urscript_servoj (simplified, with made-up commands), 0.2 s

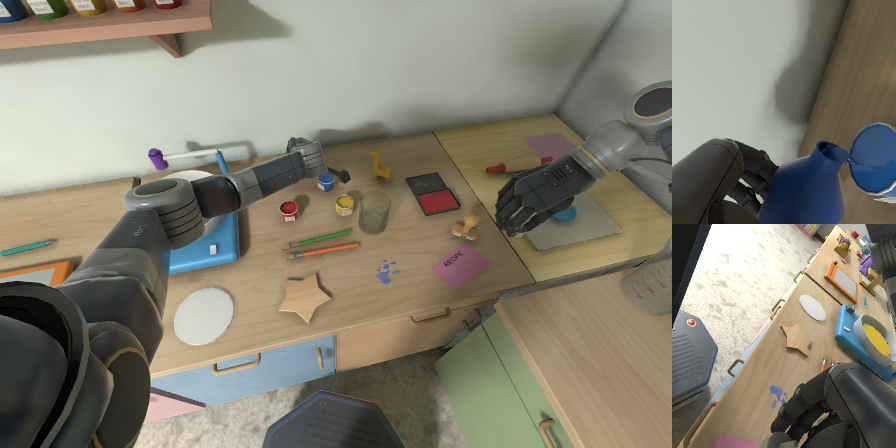R joints 48 88 -88 64 125 -96 -97, 491 -250 221, 0 0 -100, -42 91 0, 21, tips 16 27 124, 20 63 125, 3 63 125, -12 57 122, -28 60 109. L joints 21 66 -90 46 15 -53 49, 723 257 64, 15 47 -87, -98 0 -17, 48, tips 16 -16 124, 21 -80 125, 3 -78 125, -13 -74 121, -27 -72 109. Torso joints 575. Camera 108 15 666, 58 12 -80, 20 -98 0
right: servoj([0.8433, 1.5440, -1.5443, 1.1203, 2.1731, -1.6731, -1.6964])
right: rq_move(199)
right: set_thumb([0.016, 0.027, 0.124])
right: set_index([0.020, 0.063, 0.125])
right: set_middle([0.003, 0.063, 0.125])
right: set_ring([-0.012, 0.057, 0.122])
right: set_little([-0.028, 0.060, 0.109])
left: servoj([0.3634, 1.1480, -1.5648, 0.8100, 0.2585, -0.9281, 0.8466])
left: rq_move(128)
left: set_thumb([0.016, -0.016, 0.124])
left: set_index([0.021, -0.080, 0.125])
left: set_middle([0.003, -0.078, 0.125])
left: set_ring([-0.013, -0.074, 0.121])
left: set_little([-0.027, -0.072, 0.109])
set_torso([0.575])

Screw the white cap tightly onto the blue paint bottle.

right: servoj([0.8443, 1.5439, -1.5443, 1.1214, 2.1731, -1.6729, -1.6964])
right: rq_move(241)
right: set_thumb([0.016, 0.049, 0.117])
right: set_index([0.020, 0.050, 0.120])
right: set_middle([0.004, 0.053, 0.121])
left: servoj([0.3643, 1.1489, -1.5644, 0.8134, 0.2582, -0.9311, 0.8462])
left: rq_move(167)
left: set_thumb([0.018, -0.052, 0.113])
left: set_index([0.020, -0.059, 0.121])
left: set_middle([0.004, -0.066, 0.122])
left: set_ring([-0.012, -0.071, 0.121])
